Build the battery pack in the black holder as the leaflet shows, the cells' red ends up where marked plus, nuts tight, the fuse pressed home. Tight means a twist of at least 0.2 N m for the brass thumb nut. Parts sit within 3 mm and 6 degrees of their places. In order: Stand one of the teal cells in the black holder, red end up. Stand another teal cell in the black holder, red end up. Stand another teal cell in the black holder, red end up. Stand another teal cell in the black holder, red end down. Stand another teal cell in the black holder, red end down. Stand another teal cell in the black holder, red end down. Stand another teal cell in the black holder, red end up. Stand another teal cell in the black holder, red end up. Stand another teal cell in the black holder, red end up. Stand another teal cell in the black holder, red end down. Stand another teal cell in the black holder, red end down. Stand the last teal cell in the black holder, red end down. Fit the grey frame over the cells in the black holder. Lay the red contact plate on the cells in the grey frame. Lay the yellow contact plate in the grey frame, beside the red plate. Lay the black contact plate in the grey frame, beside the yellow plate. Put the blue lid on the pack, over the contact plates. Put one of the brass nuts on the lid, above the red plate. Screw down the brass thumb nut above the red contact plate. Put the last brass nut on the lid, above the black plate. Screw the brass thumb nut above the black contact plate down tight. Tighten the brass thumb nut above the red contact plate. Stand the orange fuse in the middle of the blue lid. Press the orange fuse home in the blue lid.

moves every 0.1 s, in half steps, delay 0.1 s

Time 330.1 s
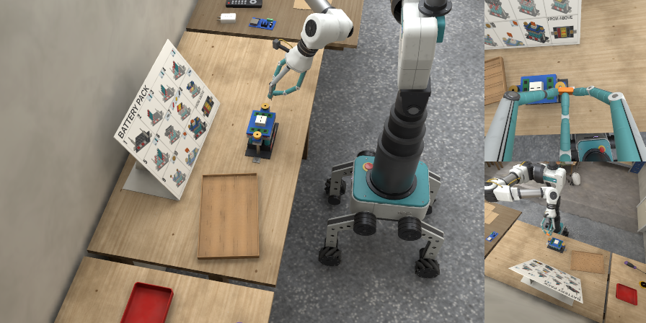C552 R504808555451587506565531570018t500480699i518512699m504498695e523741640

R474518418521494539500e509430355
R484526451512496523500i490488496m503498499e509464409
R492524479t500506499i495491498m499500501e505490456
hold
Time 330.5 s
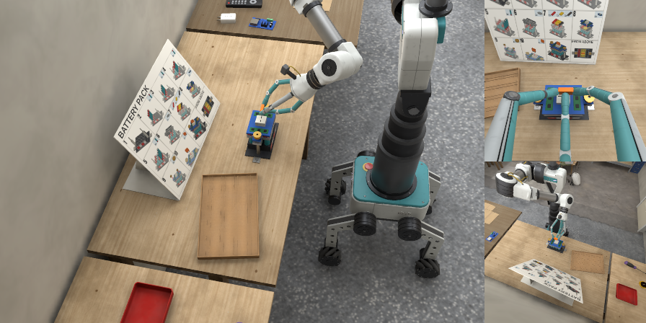C552 R498809541433573515554535576018t500480699i518512699m504498695e523728613

hold
Rt500505498i495493498m498502501
Rt500504499i497494499m497502502
Rm497502501
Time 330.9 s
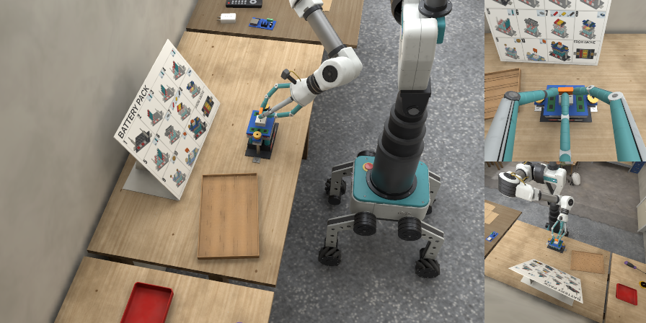C552 R497811540431571515553535577018t500479699i519512699m503498696e523728611

hold
Rt500503499i495495498
R502504500500502498500
R502508498
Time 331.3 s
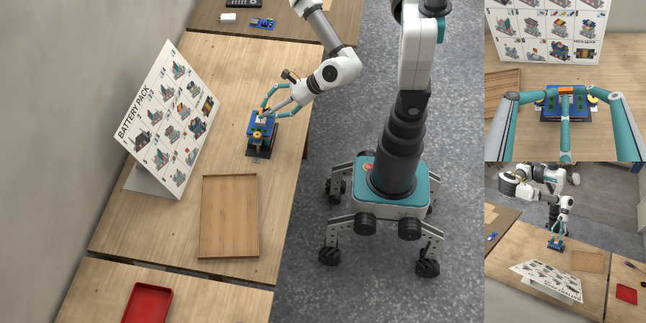C552 R497811540431571515553535577017t500479699i520511700m500500697e523728611

R502510498500504496500
R502510498
R502510498
R500508498
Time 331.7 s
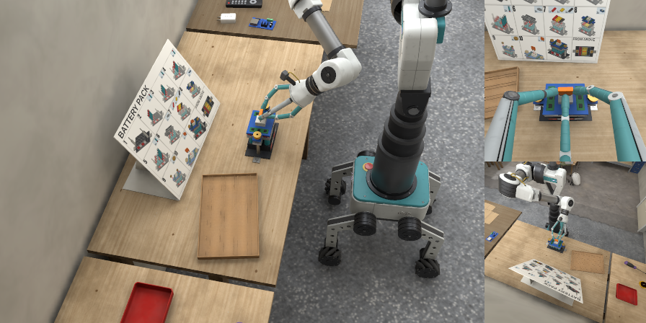C552 R497813540432572516555535576017t500479699i519511699m500500697e523729611

hold
hold
hold
R502502500494500502500t500505499i495494498m501499500
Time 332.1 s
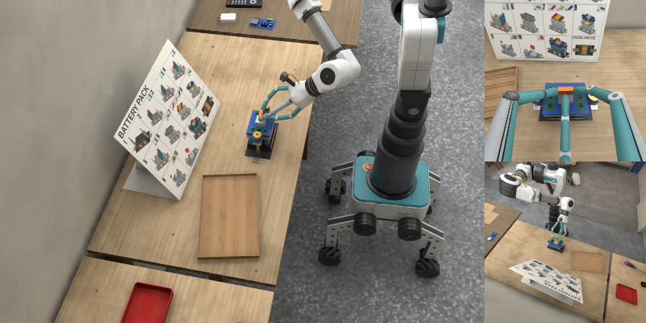C552 R497814540433572516555535576017t500479699i520511699m500500697e523730611

R502504504488500503500t500506499i493493498m503498499
R502504506482500503500t500507498i492493497m504498498
R500504506480500504500t500509498i490493497m504498498
R500504504t500510497i489492496m504498498
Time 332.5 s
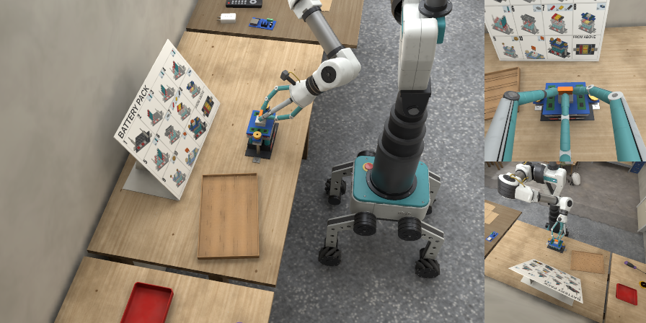C552 R497814540432572512555539574019t500479699i520511699m503498696e522730613

R500504500496500500500t500510497i488492496m504498498
R500504496512500497500
R499504490526500494500
R497504488533500491500
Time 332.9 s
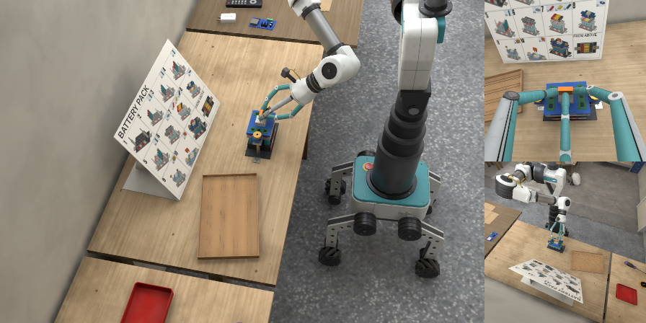C552 R497814540431572509554543572019t500479699i519511699m504498695e522731616

R497504486535500491500
R497502490528500494500
hold
R500502498502500500500m503497499
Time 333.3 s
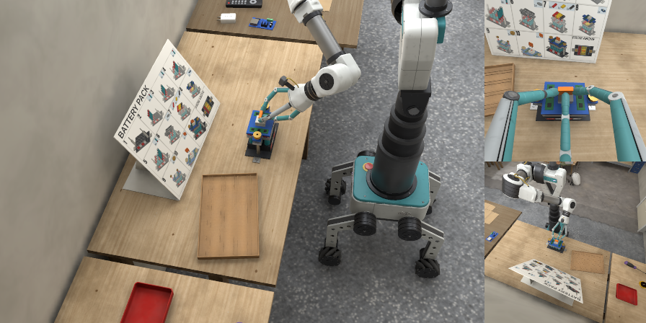C552 R497815539434572522556527579019t500480698i519511699m504498695e523729606

R500502502490500503500
R500502506484500503500
R502502506482500503500
R502502504486500503500
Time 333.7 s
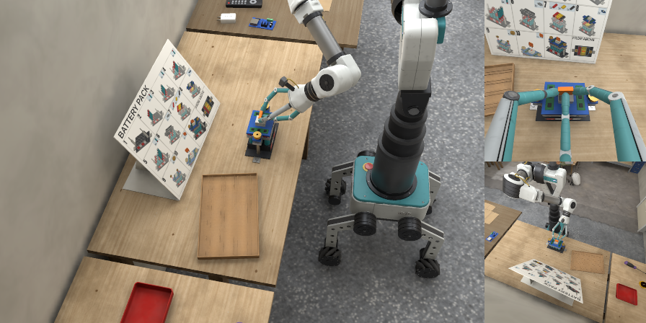C552 R497815539433571521555529578019t500480698i519511699m504498695e523729607

hold
hold
Rm503496498
hold
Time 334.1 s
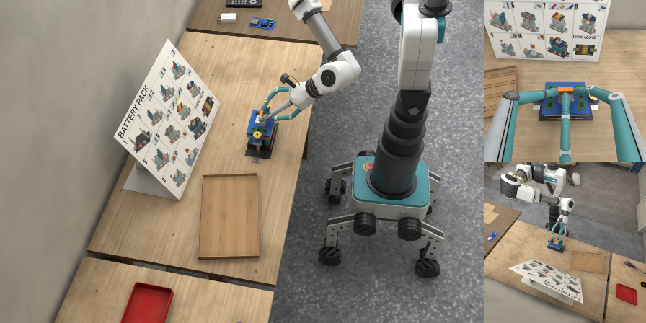C552 R497815540432572516555534576019t500480698i519511699m504498695e523730610

hold
R498502502492502501500
R498504504484502503500
R499504508478500504500
R501506508478500504500
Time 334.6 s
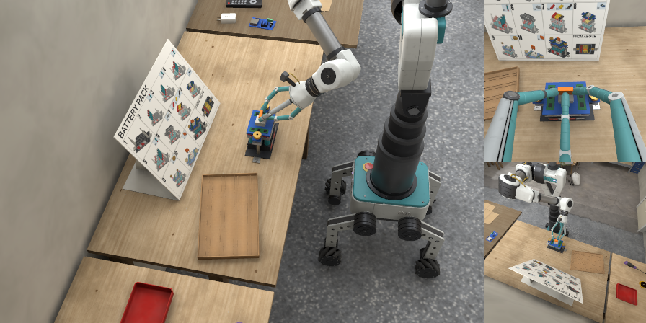C552 R497815540432572513555539574019t500479698i519511699m504498695e522730612

hold
R500506500496500500500i488494497
R498504496512500497500
R497504490528500494500
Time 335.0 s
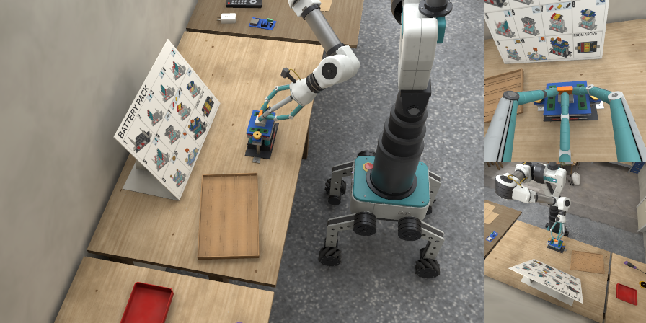C552 R497815540431572508554545571020t500479699i519510699m504497694e522732617

R495504488537500491500
R497506486541500491500
R497504488531500492500
Ri488491496
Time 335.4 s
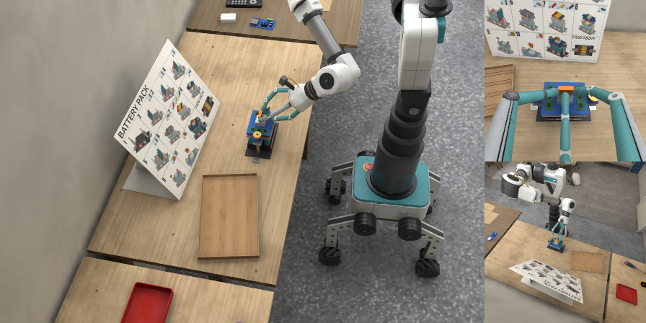C552 R497815540433571522555528578020t500480698i519512699m505497694e523729608

R498504498502500498500
R500502502490500503500
R500502506482500503500
R500502506478500504500
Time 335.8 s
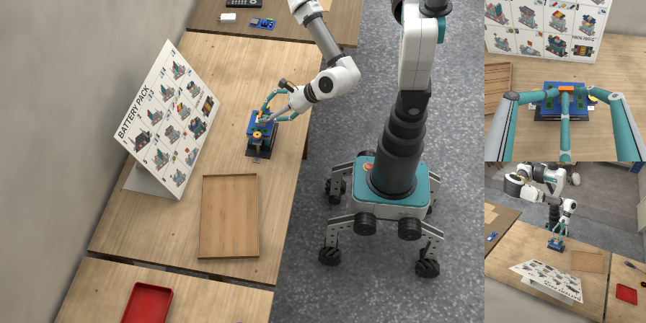C552 R497815540434571523556527579019t500480698i519512699m505497694e524729605

hold
hold
hold
hold
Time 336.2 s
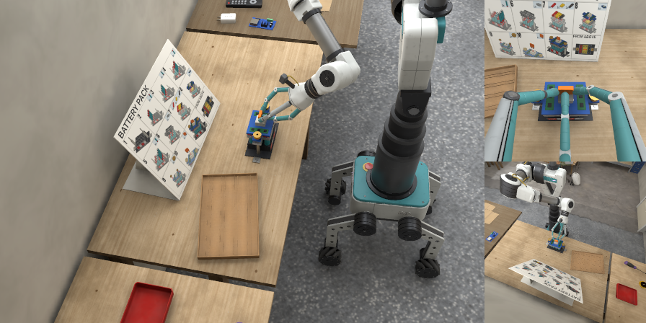C552 R497815540433572517555534576020t500480698i519511699m505497694e523730610

R500502500t500508498m502499499
R502500500t500506499i490493497m501499500
Rt500502499i497498499
Rt500500499i501500500m499500500
Rt500499500i501501500m499501500
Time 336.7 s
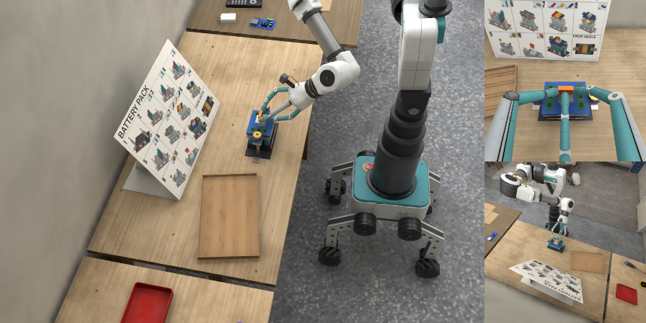C552 R497815540433572516555534576021t500479699i520511699m505496694e523730610

Rt500499500i501501500m498502500
Rt500498500i502501500m497502500
Rt500494500i505503500m492505501
Rt500490501i506503500m482510504
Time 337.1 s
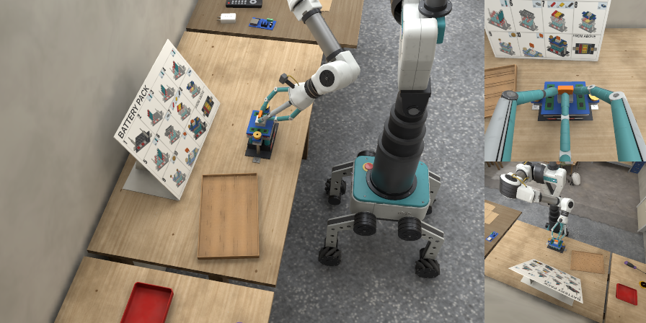C552 R497816540433572517555534576022t500477698i521513699m503498694e523730610

Rt500493501i503502500m478513504
Rt500499501i500499500m482511503
R502500498t500503500i498499500m481511504
Rt500503500m485509503
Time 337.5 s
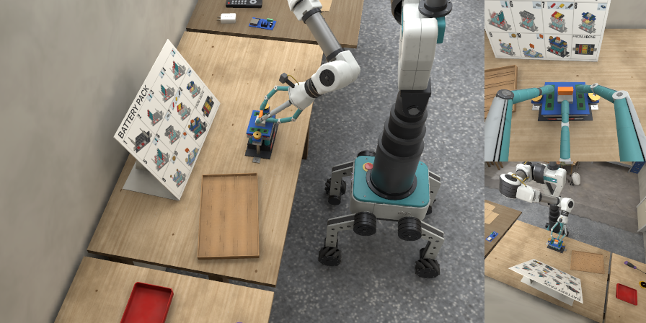C552 R497815540433572517555534576039t500468699i526515699m487508696e523729610

Rm496502501
R502498498
Rm496502501
hold
Rm496502501
R502486498498502500500
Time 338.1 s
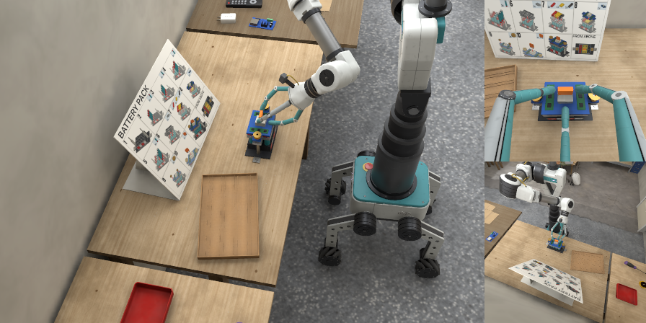C552 R497815540433572517555534576044t500471699i525515699m477514699e523730610

R502464498496506500500
R500452498484520499500
R496458498467540494500m501499500
R494472496453562492500m502499500
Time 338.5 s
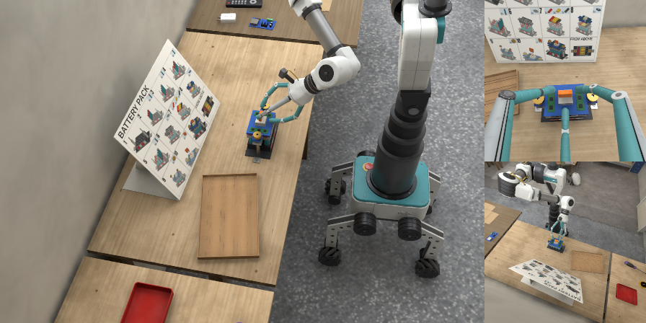C552 R497810540434573517560537571046t500471699i525515699m473515700e523728611

R490484499447578488500
R490488499445588488500e497508518
R490490497447594488500e499502514
R490488497449596490500e499506508
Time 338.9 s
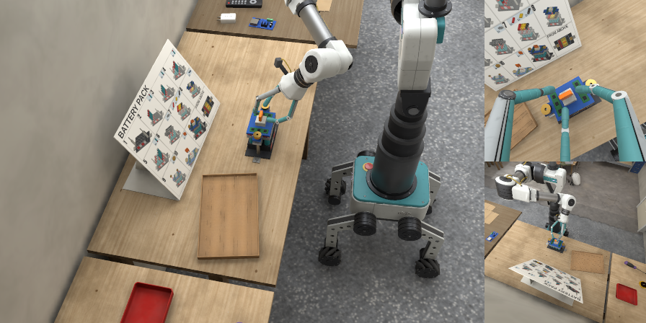C552 R496809540447583519584547526045t500471699i525515699m475514700e522732615

R490490497453600490500e496518504
R490492499459602489500e496516504
R490492499463604491500e502492496
R492492497469606492500e503488490
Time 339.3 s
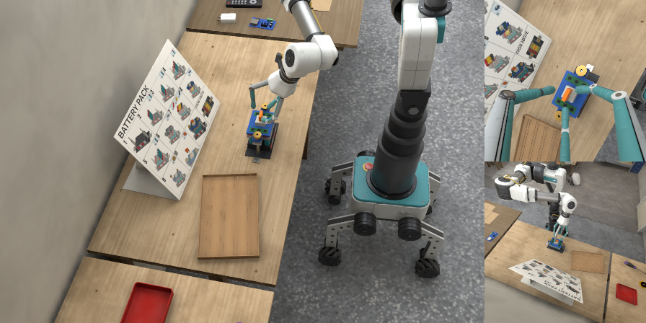C552 R495808540465591522584541465045t500471699i525515699m475514700e522733616

R490490497473606492500e503490486
R490492497477608492500
R488494497483608493500
R490494497489608493500
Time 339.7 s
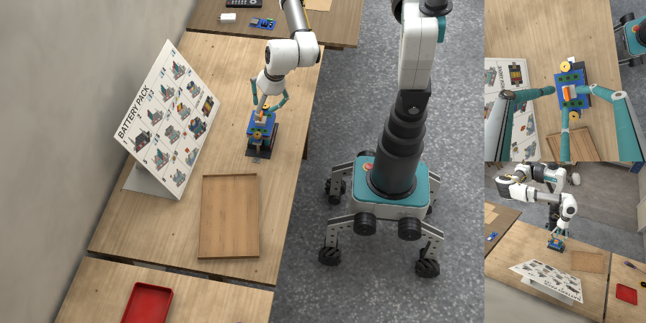C552 R495807540483596523549529418045t500471699i525515699m475514700e522731614

R490494497496608494500
R492494499498598496500
R494496498502580498500e502500478
R496496498502554498500
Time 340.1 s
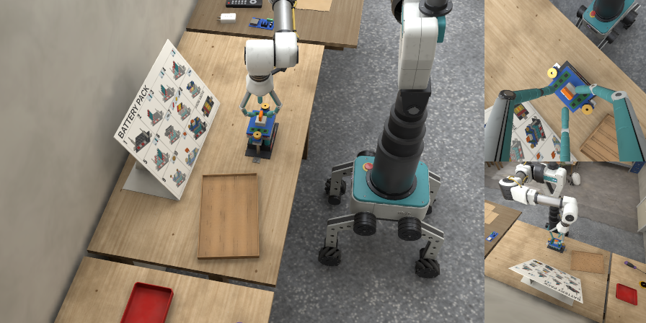C552 R494806540500597525496525403045t500471699i525515699m475514700e522733610

hold
hold
R502498498500504500500
hold
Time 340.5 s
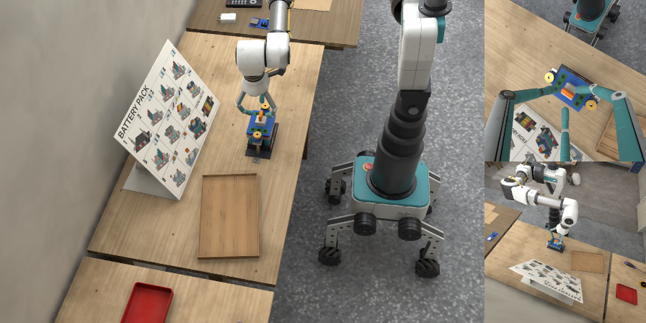C552 R494806540506597525479526406045t500471699i525515699m475514700e522733608

hold
Rt500501500
Rt500516503i495498503m504497503
Rt500547502i487496509m510493508
Rt500575491i479494511m513492512
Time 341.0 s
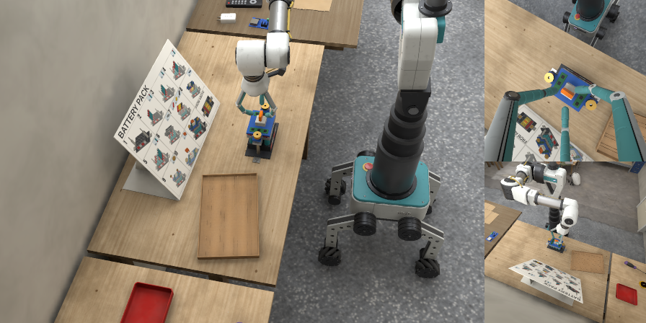C552 R494806540506597525479526406034t500483702i522514702m477513702e522733608

Rt500582473i476492508m524486507
Rt500555473i483494503m515491503
Rm508495500
Rt500501499i497500499m502499500
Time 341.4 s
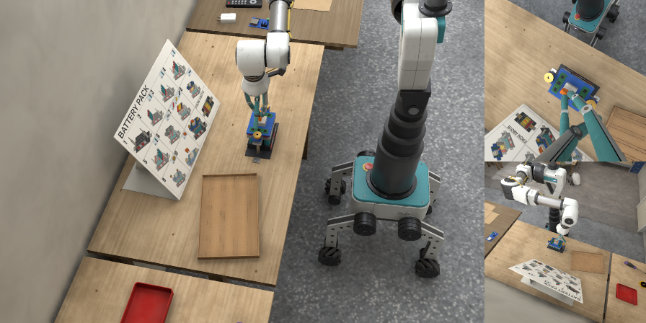C552 R494806540506597525479526406048t500574677i504508714m493502713e522733608

Rt500487510i498499496m510495495
Rt500463522i499497481m505499479
Rt500445520i503497454m498503453
Rt500449511i510501442m487510444
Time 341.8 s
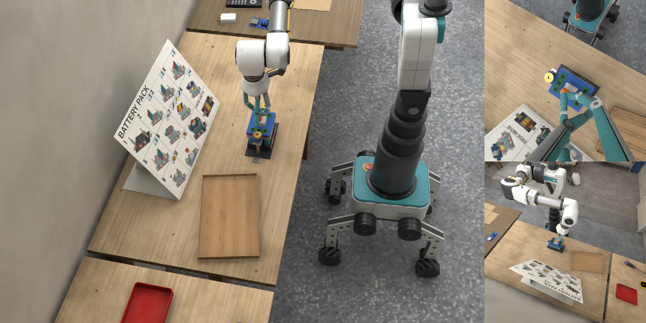C552 R494806540506597525479526406027t500548693i501506701m502496698e522733608

Rt500468503i512502456m487511465
Rt500477506m496508484
Rt500489501i503502494m496504494
Ri501500498m498502494
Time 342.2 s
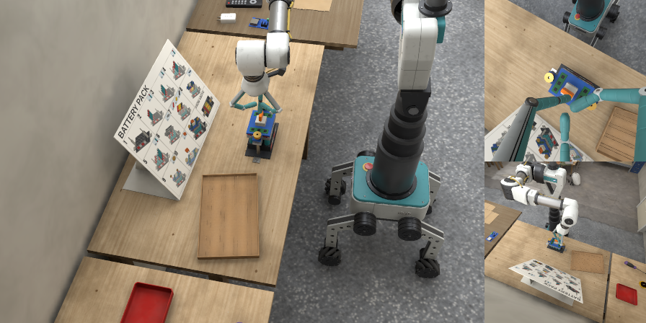C552 R494806540506597525479526406010t500507700i513508648m489506652e522733608

hold
R502504500i500500499
R502510500
R502516500
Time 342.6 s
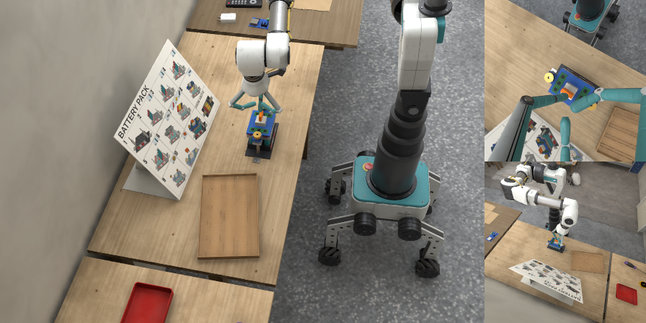C552 R494807540506597525479526406008t500500700i514508646m487508646e522733608

R502518500500500502500
R502516500
R502516500
R502514500
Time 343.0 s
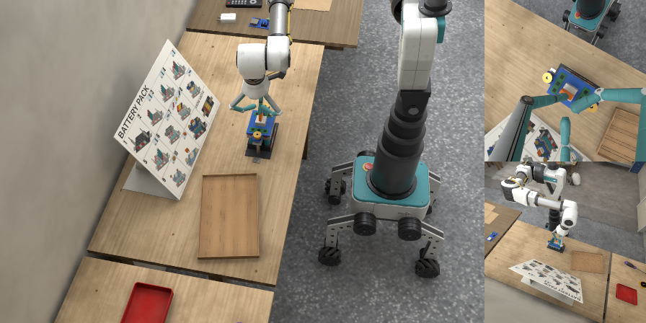C552 R494809540505597525479526406009t500500699i514508646m487508646e522735608

R502520500
R502522498t500499501
R502526498
hold
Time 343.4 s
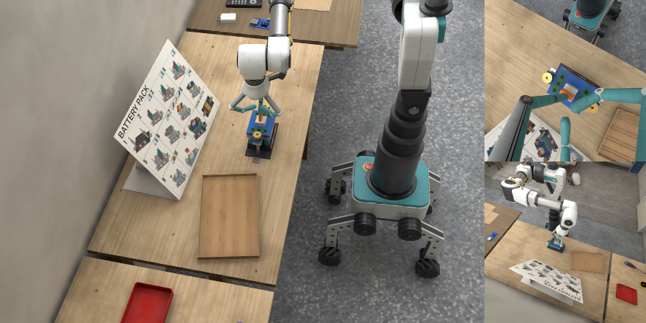C552 R494810541505597525479526406009t500500699i514508646m487508646e522735609

hold
Rt500498502
hold
Rt500498503
hold
R504506498
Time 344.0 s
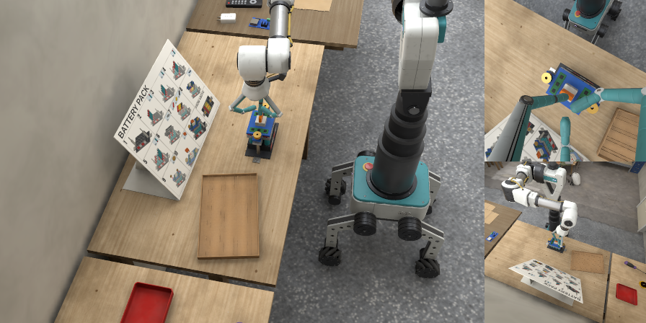C552 R493811541505597525479526406009t500501699i514508646m487508646e522736608

R504484498t500497502
R502456500e508460501
R504424500e516430495
R504400500t500501499e519420493
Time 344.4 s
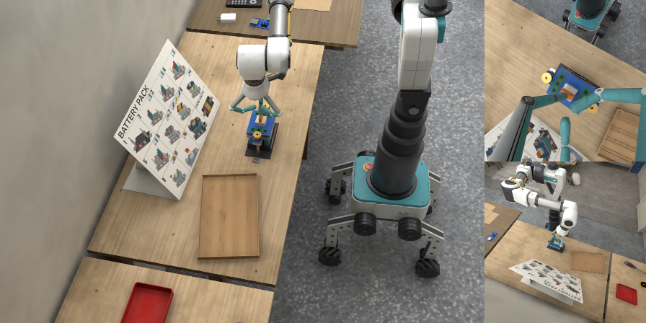C552 R493809540506597525479526406009t500499701i514508646m487508646e522734608

R504396498e525416488
R502402498t500501499e527422486
R502416498e523438486
R504440498
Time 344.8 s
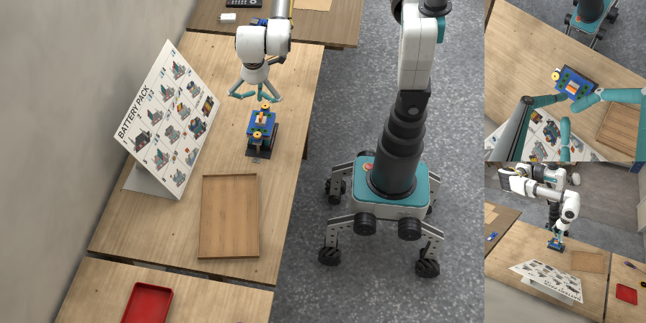C552 R493795541505597525479526406009t500500700i514508646m487508646e526720607

R502466498
hold
R502494498
hold
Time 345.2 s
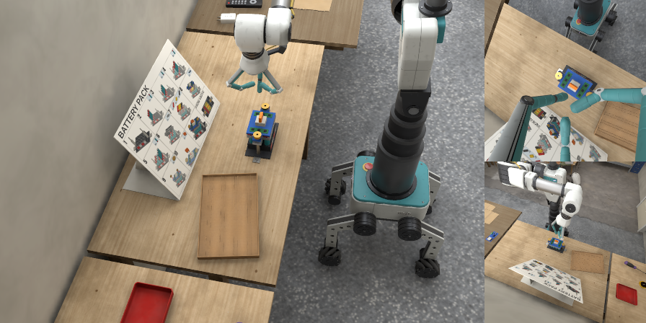C552 R494786541505597525479526406008t500500700i514508646m487508646e528715606

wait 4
R502500500
hold
hold
hold
Ri500500501
Rt500486504i505503515m494503515
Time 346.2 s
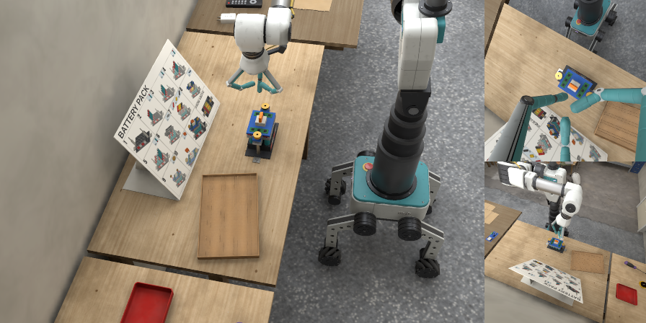C552 R494786541505597525479526406008t500500700i514508646m487508646e528715606

Rt500455508i525514540m475514540
Rt500426504i551530549m449530549
Rt500427495i559534532m441534532
Rt500454491
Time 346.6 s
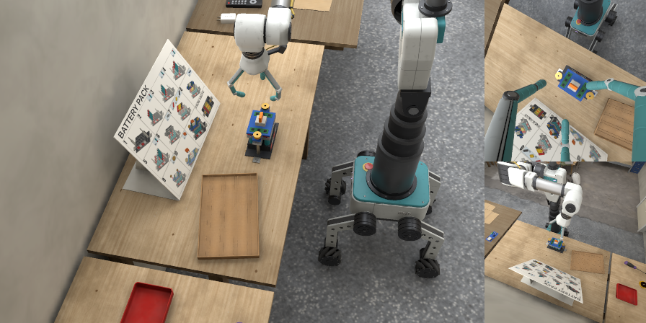C552 R494786541505597525479526406117t500435707i556532696m444533696e528715606

Rt500481494i516509500m484509500
hold
hold
hold
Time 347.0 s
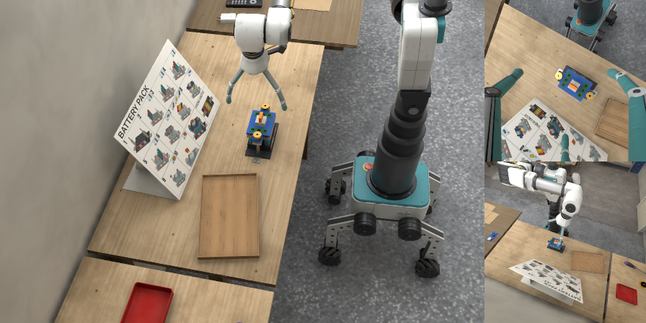C552 R494786541505597525479526406175t500404700i583548699m417548700e528715606

hold
hold
hold
hold
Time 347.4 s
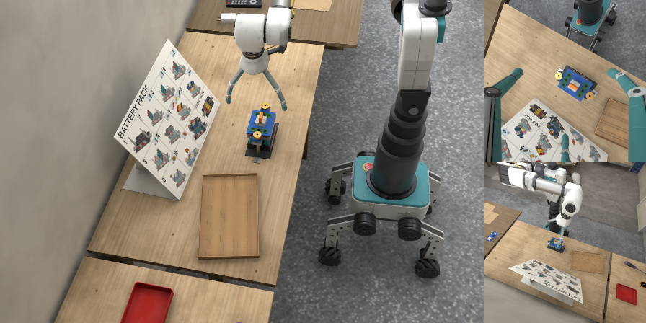C552 R494786541505597525479526406175t500404699i583548699m417548700e528715606

hold
hold
hold
hold
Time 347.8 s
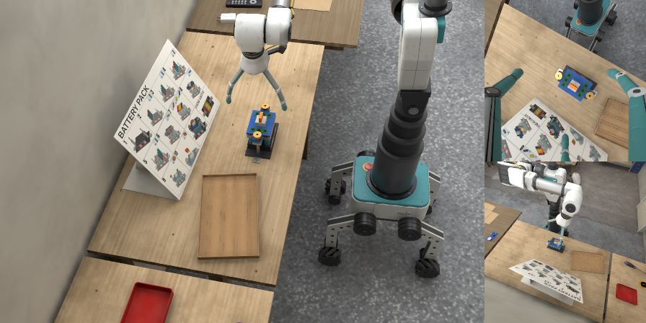C552 R494786541505597525479526406175t500404699i583548699m417548700e528715606

done
